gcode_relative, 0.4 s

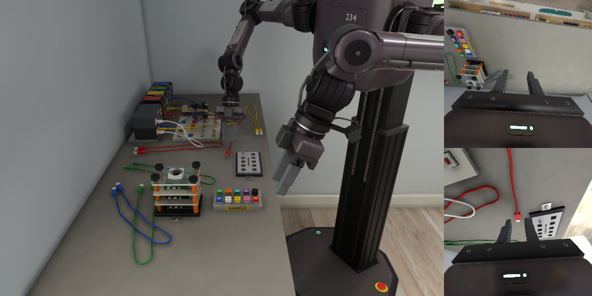R 363 -277 57, 26 32 -91, -77 64 1, 27. L 555 293 249, 34 -17 -93, 47 88 1, 40. Base. Camera 922 760 640, -40 -79 -47, -88 47 -3

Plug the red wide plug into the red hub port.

T1 G91 G1 X9.5 Y10.2 Z-22.8 A-0.4 B0.3 C-0.5 S27.1
